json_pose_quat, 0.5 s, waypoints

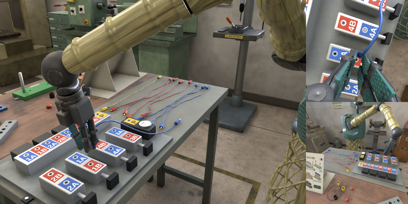R 784 -441 133, -19 -4 -98, -32 95 2, 14. Camera 1036 171 548, -57 -71 -42, -77 63 -1
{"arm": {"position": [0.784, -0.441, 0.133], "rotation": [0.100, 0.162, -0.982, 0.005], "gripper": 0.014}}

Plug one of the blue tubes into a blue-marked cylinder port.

{"arm": {"position": [0.827, -0.493, 0.118], "rotation": [0.138, 0.159, -0.978, 0.009], "gripper": 0.000}}
